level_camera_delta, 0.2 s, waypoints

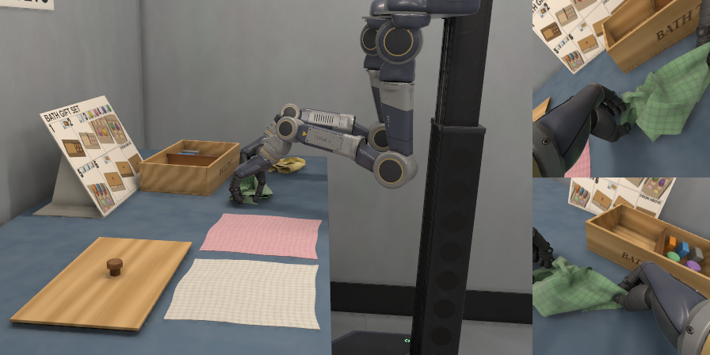R -39 448 1695, -3 93 -37, -100 0 9, 0, tips 15 40 125, 22 51 126, 4 49 125, -13 47 122, -28 49 109. L -41 460 1511, -1 100 7, 100 1 -9, 24, tips 15 -28 124, 21 -67 125, 4 -67 125, -13 -68 121, -27 -69 110. Base. Camera 475, 0 26 97, 100 -2 0

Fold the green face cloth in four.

R500500500t505536481i497477490m500492496r500501500l500501500 L500500499500500500504t500504500i500500500m500500500r500500500l500500500 B500500500
